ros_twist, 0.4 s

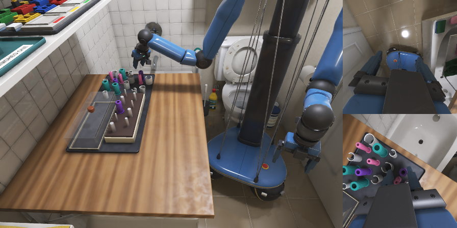R 187 -713 114, -19 -46 -87, -92 39 0, 40. L 510 150 55, 0 0 -100, 0 -100 0, 94. Camera 1078 -10 683, -66 -37 -66, -46 89 -4

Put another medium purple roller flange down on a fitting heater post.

right_twist: {linear: {x: -0.017, y: -0.003, z: -0.016}, angular: {x: 0.00, y: 0.00, z: -0.05}}
right_gripper: {position: 0.040}
left_twist: {linear: {x: 0.000, y: 0.000, z: 0.000}, angular: {x: 0.00, y: 0.00, z: 0.00}}
left_gripper: {position: 0.094}
